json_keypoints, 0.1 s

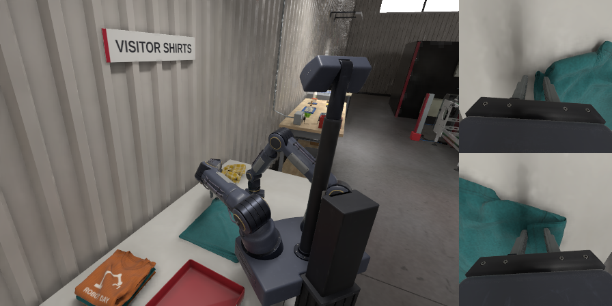R 463 -34 34, -6 -9 -99, -58 -81 10, 34. L 661 149 30, 0 -1 -100, -71 -71 0, 32. Base. Camera -596 562 889, 86 -34 -39, -35 -93 4
{"right": {"points": [470.1, -23.9, 153.5, 478.8, -12.4, 31.4, 447.2, -56.2, 37.0]}, "left": {"points": [660.2, 149.4, 149.9, 642.2, 130.3, 29.9, 678.9, 167.2, 29.9]}, "base": [0.0, 0.0, 0.000]}

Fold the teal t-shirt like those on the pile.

{"right": {"points": [469.9, -23.7, 150.9, 478.8, -12.1, 28.7, 447.1, -55.9, 34.3]}, "left": {"points": [660.3, 149.5, 143.9, 642.4, 130.6, 23.9, 679.1, 167.4, 23.8]}}
